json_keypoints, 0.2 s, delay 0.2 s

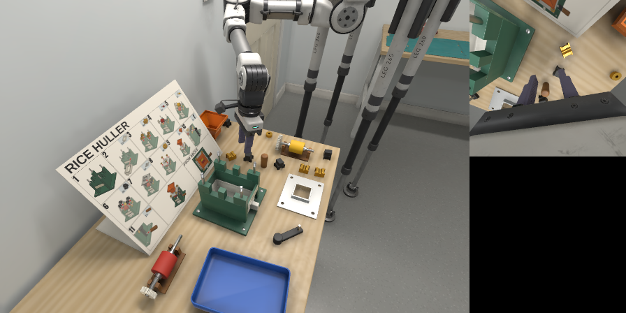R 710 43 100, 10 -3 -99, -33 -94 0, 42. Base. Camera 1088 495 614, -43 -58 -69, -79 62 -2
{"arm": {"points": [697.8, 47.5, 219.2, 720.5, 72.8, 100.0, 699.8, 14.2, 99.9]}, "base": [0.0, 0.0, 0.000]}

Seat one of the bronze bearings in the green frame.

{"arm": {"points": [723.5, -16.4, 170.8, 727.4, 14.4, 50.8, 719.4, -47.3, 50.8]}, "base": [0.0, -0.1, 0.000]}
